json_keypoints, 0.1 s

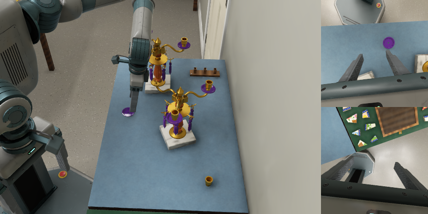R 477 -211 1180, 0 0 -100, 0 -100 0, 128. L 320 359 888, -13 -9 -99, -55 84 -1, 72. Base. Camera 893 -414 1821, -35 61 -71, 87 50 0
{"right": {"points": [477.5, -210.6, 1299.8, 477.3, -136.7, 1179.8, 477.2, -284.7, 1179.8]}, "left": {"points": [335.7, 369.6, 1007.0, 295.2, 397.2, 888.2, 345.8, 320.4, 888.7]}, "base": [0.0, 0.0, 0.000]}

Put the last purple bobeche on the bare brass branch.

{"right": {"points": [477.8, -210.6, 1299.7, 477.5, -136.6, 1179.7, 477.4, -284.6, 1179.8]}, "left": {"points": [292.1, 399.4, 959.7, 247.0, 421.4, 841.3, 305.4, 350.2, 841.7]}}
